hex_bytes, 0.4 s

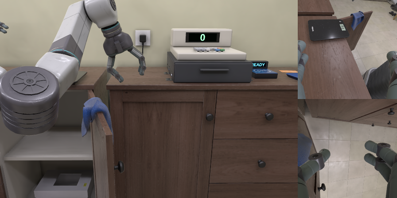R -62 177 840, 32 91 27, 92 -36 13, 56, tips 0 -37 145, 12 36 147, -12 36 146. L -690 30 1130, 80 47 -38, -34 -17 -92, 126, tips 0 75 145, 12 -74 147, -12 -74 147. Camera 1060, 0 30 95, 100 0 0

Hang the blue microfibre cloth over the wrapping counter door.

8038017EA8008008008F5800800800800800800800800800800800800800800800000800800800800800800800800800
